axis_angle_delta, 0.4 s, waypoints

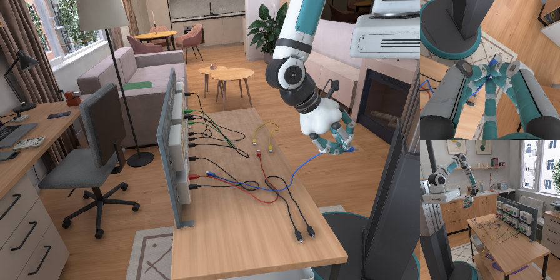R 145 378 1049, -54 -30 -79, -25 95 -19, 10, tips 0 -12 145, 12 -4 145, 7 10 145, -8 12 145, -13 -5 146. Base. Camera 146 1029 1410, 45 -75 -48, -88 -47 -9

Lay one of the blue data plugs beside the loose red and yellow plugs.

position: 2.7 -8.8 0.7; rotation: 0.00 0.00 1.00 25.9; gripper: 0.6; thumb: 0.0 0.1 -0.1; index: -0.2 0.1 0.0; middle: -0.1 -0.2 -0.1; ring: 0.0 -0.3 -0.1; little: 0.2 0.2 -0.1
base: 0.0 0.0 0.0
